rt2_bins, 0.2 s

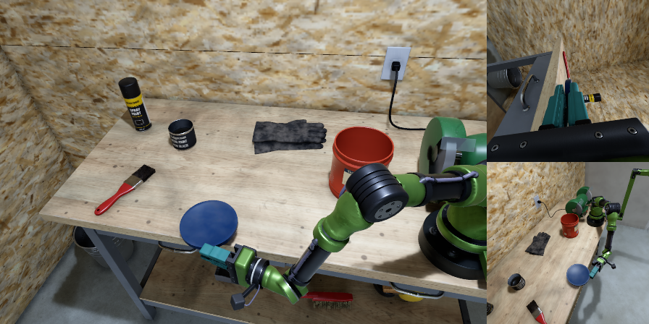R 585 151 36, 98 -22 -2, 2 -1 100, 9. Camera 336 543 737, 23 -70 -68, -97 -24 -8

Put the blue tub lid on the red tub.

0 114 117 156 133 142 110 255
